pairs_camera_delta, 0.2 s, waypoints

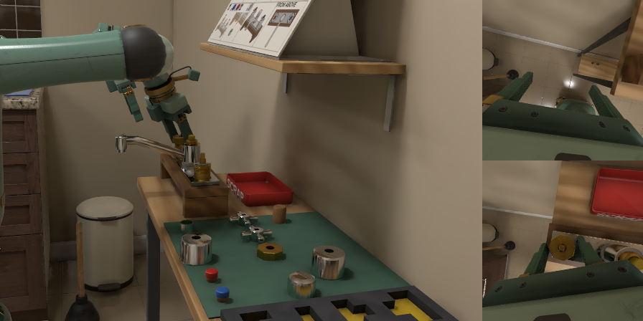R -139 -49 1286, 30 82 49, 63 22 -74, 56. L -290 -131 1492, 29 90 34, 29 25 -92, 110. Base. Camera 385, 4 -97 -25

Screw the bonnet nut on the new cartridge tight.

R: position x=+1 y=-1 z=+0 rotation rx=-0.9 ry=-24.8 rz=-4.3 | L: position x=+0 y=+0 z=+0 rotation rx=+0.1 ry=+0.0 rz=+0.0 | base forward=+0 left=+0 turn_left=+0.0
